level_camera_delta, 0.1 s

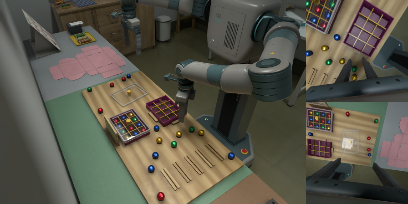R -127 525 1089, 0 100 0, -52 0 85, 128. L 120 714 742, 0 100 0, 36 0 93, 42. Base. Camera 791, -2 64 77, 100 3 0

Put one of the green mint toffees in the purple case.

R500500500 L505491495500483500500 B500500500
